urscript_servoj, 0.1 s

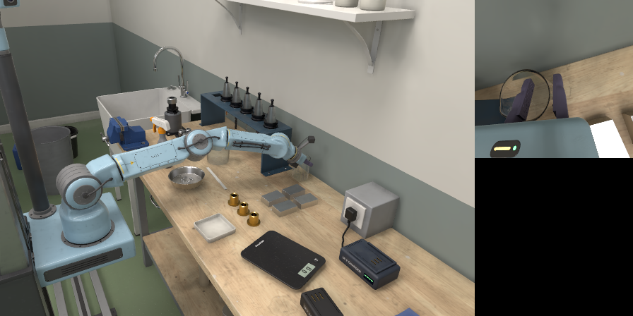R joints -6 80 -41 31 51 27 152, 940 -60 965, 81 -9 -58, -10 -99 1, 33. Torso joints 564. Base. Camera -18 -1091 1693, 45 77 -46, 87 -50 2
servoj([-0.0973, 1.3882, -0.7131, 0.5387, 0.8983, 0.4700, 2.6533])
rq_move(139)
set_torso([0.564])
set_base([0.000, 0.000, 0.0000])

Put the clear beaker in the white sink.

servoj([-0.0949, 1.4008, -0.7153, 0.5257, 0.8986, 0.4661, 2.6615])
set_base([0.000, 0.000, -0.0001])
